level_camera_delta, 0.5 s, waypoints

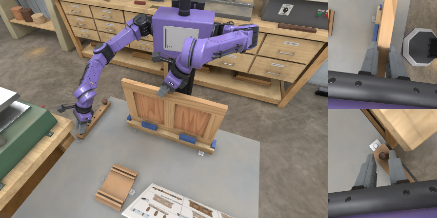R -421 693 437, -37 88 -29, -63 0 78, 26. L -8 442 449, -45 88 17, 36 0 93, 20. Base. Camera 752, 0 78 63, 100 1 0

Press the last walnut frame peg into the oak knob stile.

R493517494500500500500 L500500500500500500481 B500500500
